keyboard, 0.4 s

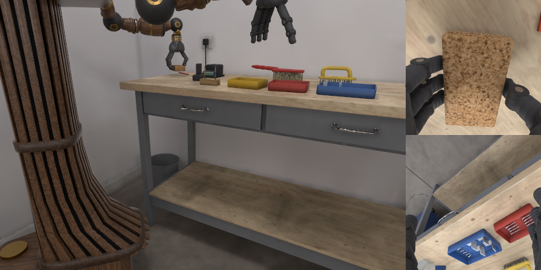R 216 -25 853, 16 98 14, -44 -5 89, 126, tips 0 -75 145, 23 74 147, 0 74 147, -23 74 147. L -152 119 1628, 0 100 0, 92 0 38, 57, tips 0 38 145, 23 -37 147, 0 -37 147, -23 -37 147. Camera 1075, 0 32 95, 100 0 0

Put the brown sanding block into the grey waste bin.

L> a36 r63 w44 i8 e3 j3 x15
